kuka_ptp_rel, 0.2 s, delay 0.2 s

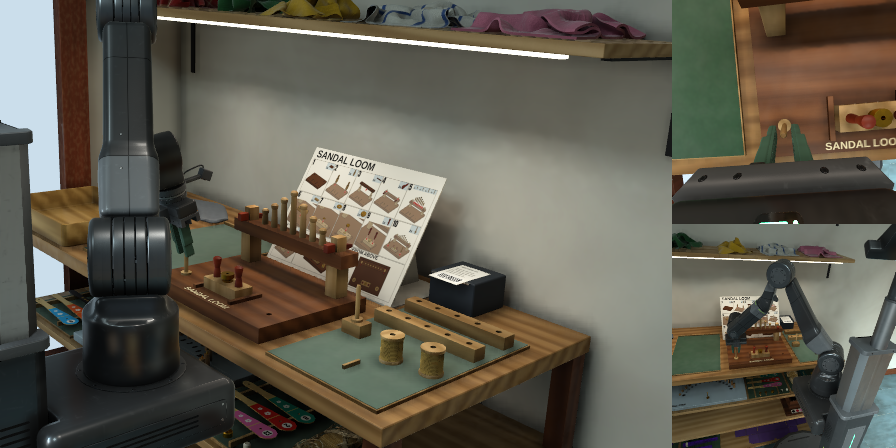R joints -61 44 93 -22 38 78, 411 399 90, 26 0 -97, 0 -100 0, 20. Torso joints 480. Base. Camera -524 -1056 626, 66 70 -26, 73 -68 5

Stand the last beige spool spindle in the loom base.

PTP_REL {A1 -0.31, A2 -1.13, A3 -0.01, A4 0.49, A5 1.13, A6 -0.34}
GRIP(22.5)
